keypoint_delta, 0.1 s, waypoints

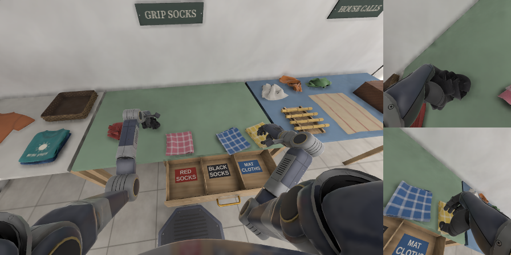R 363 559 366, -1 98 17, -6 -17 98, 31, tips 15 23 124, 21 70 126, 4 70 125, -13 70 122, -27 72 109. L -267 635 523, 0 100 3, 10 3 -99, 20, tips 16 -28 125, 21 -63 126, 4 -62 125, -13 -57 122, -28 -58 109. Base. Camera 1491, 0 79 61, 100 0 0

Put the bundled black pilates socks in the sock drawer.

R500500500500500495499499504t500500500i501500500m500500500r500500500l500500500 L500498500498500515502501485t499497499i500501499m500502500r501501499l500499500 B500500500
